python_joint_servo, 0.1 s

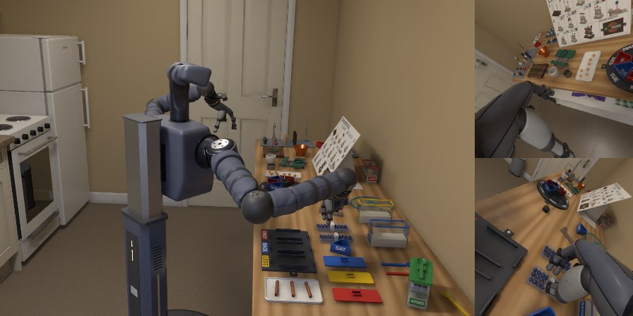R joints 110 120 -101 105 117 -79 -61, 296 -521 94, 3 4 -100, 69 72 6, 15, tips 15 32 124, 24 62 126, 7 62 125, -10 40 66, -21 39 59. L joints 98 56 -66 126 77 -99 66, 460 200 254, 0 0 -100, -100 0 0, 96, tips 15 12 123, 23 -106 124, 6 -106 125, -10 -40 66, -21 -39 60. Torso joints 652. Base. Camera -924 -1321 744, 66 69 -29, 72 -69 3
right.servo_j([1.923, 2.087, -1.766, 1.836, 2.043, -1.371, -1.060])
right.gripper.move(0.015)
right.move_thumb(0.015, 0.032, 0.124)
right.move_index(0.024, 0.062, 0.126)
right.move_middle(0.007, 0.062, 0.125)
right.move_ring(-0.010, 0.040, 0.066)
right.move_little(-0.021, 0.039, 0.059)
left.servo_j([1.710, 0.970, -1.148, 2.199, 1.343, -1.730, 1.153])
left.gripper.move(0.096)
left.move_thumb(0.015, 0.012, 0.123)
left.move_index(0.023, -0.106, 0.124)
left.move_middle(0.006, -0.106, 0.125)
left.move_ring(-0.010, -0.040, 0.066)
left.move_little(-0.021, -0.039, 0.060)
torso.move(0.652)
base.move(0.000, 0.000, 0.000)

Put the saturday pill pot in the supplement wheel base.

right.servo_j([1.913, 2.196, -1.720, 1.792, 1.953, -1.304, -0.917])
right.move_thumb(0.015, 0.033, 0.124)
left.servo_j([1.709, 0.970, -1.149, 2.199, 1.341, -1.730, 1.153])
